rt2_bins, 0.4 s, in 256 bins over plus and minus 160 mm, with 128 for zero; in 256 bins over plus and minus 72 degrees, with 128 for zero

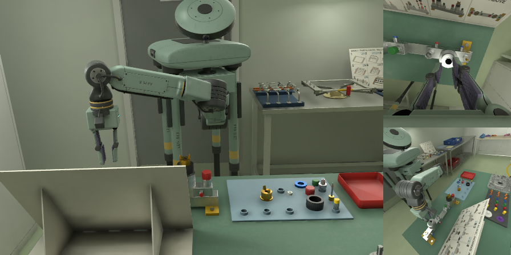R 570 -449 1029, 0 0 -100, -17 -99 0, 24. Base. Camera 1548 -450 1425, -92 24 -32, 27 96 -5

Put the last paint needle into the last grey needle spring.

0 146 188 149 128 128 128 220 128 128 128
